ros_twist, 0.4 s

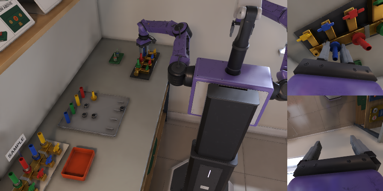R 545 -59 291, 0 0 -100, 0 100 0, 94. L 529 543 74, 0 0 -100, -82 57 0, 34. Base. Camera -910 156 1046, 71 19 -68, 26 -97 -1

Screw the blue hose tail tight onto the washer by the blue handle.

right_twist: {linear: {x: 0.000, y: 0.000, z: 0.000}, angular: {x: 0.00, y: 0.00, z: 0.00}}
right_gripper: {position: 0.094}
left_twist: {linear: {x: 0.000, y: 0.000, z: 0.000}, angular: {x: 0.02, y: -0.01, z: -2.04}}
left_gripper: {position: 0.000}
cmd_vel: {linear: {x: 0.000, y: 0.000}, angular: {z: 0.000}}
